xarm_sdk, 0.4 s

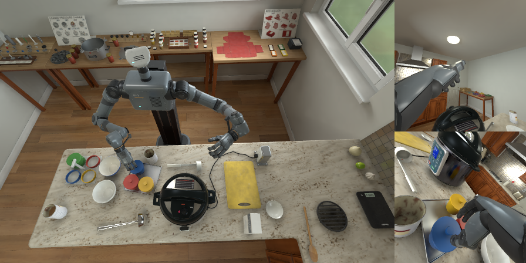R 487 -98 141, 1 0 -100, 83 56 1, 44, tips 17 16 124, 26 76 125, 6 77 125, -15 77 121. L 506 399 441, 31 -86 -41, -75 5 -66, 0, tips 67 -95 80, 27 -81 105, 6 -85 111, -16 -79 106. Base. Camera 899 373 1272, -51 -4 -86, -4 100 -1
right.set_servo_cartesian([487.1, -97.6, 141.0, 179.5, 0.1, 123.7])
right.set_gripper_position(387)
right.move_thumb(16.8, 16.3, 123.8)
right.move_index(26.2, 76.3, 124.9)
right.move_middle(5.6, 76.7, 124.9)
right.move_ring(-15.2, 76.6, 121.2)
left.set_servo_cartesian([505.5, 399.3, 441.5, -121.9, -38.6, -138.7])
left.set_gripper_position(0)
left.move_thumb(67.2, -94.9, 79.7)
left.move_index(27.2, -80.9, 105.1)
left.move_middle(5.6, -84.8, 111.0)
left.move_ring(-15.8, -79.0, 105.7)
base.move(0.0, 0.0, 0.0)

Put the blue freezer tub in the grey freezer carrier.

right.set_servo_cartesian([487.9, -96.2, 101.9, 179.5, 0.1, 124.2])
right.set_gripper_position(375)
right.move_thumb(16.8, 17.3, 123.8)
right.move_index(26.2, 75.3, 124.9)
right.move_middle(5.6, 75.7, 124.9)
right.move_ring(-15.2, 75.5, 121.2)
left.set_servo_cartesian([505.7, 400.2, 441.1, -121.9, -38.7, -138.7])
left.move_index(27.2, -80.5, 104.3)
left.move_middle(5.6, -84.7, 110.3)
left.move_ring(-15.7, -78.4, 105.9)
